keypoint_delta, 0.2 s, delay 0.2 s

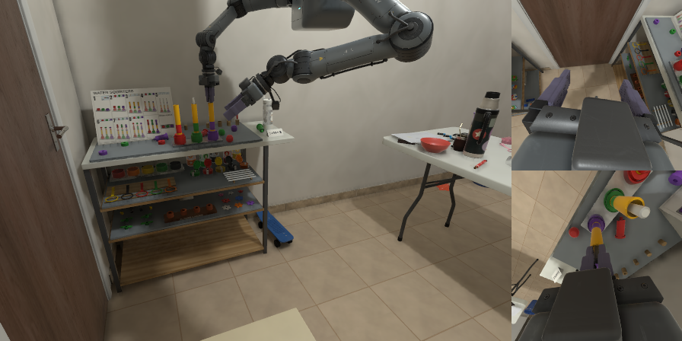R -241 265 1509, 0 100 0, -93 0 36, 10. L -89 203 927, -78 62 -5, -6 0 100, 94. Base. Camera 1326, 0 41 91, 100 0 0

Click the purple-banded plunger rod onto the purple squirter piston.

R502500498491499504509499497 L503499499500501499500501499 B500500500
